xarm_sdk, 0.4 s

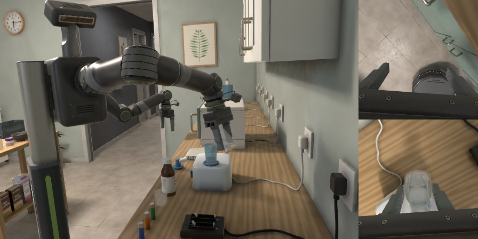R 382 -582 164, 8 -25 -97, -95 -31 0, 53. L 641 234 49, 0 0 -100, 0 -100 0, 110. Camera -233 -1252 432, 54 82 -19, 83 -55 -5
right.set_servo_cartesian([382.5, -582.3, 164.2, 179.8, -14.9, -71.8])
right.set_gripper_position(408)
left.set_servo_cartesian([640.7, 233.9, 49.1, -179.9, 0.1, 0.0])
left.set_gripper_position(850)

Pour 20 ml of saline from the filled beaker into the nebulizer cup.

right.set_servo_cartesian([383.2, -584.4, 163.8, 180.1, -5.1, -71.9])
right.set_gripper_position(379)
left.set_servo_cartesian([640.8, 233.5, 49.1, -179.9, 0.1, 0.0])
